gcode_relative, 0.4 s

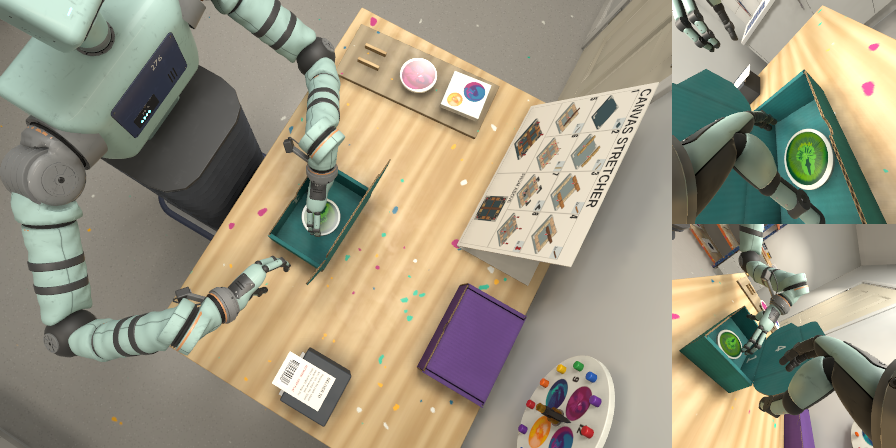R 475 -194 1033, 33 25 -91, 15 94 31, 50, tips 13 8 104, 18 71 105, 3 71 105. L 461 2 917, 5 9 -100, -38 92 6, 81, tips 13 26 94, 18 -105 94, 3 -106 96. Base. Camera 608 -183 1902, -9 17 -98, 86 50 1

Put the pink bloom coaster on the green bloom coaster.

T1 G91 G1 X0.1 Y-0.1 Z0.0 A0.0 B0.0 C0.0 S50.4
T2 G91 G1 X4.8 Y78.1 Z36.5 A-0.2 B0.2 C-4.2 S80.6
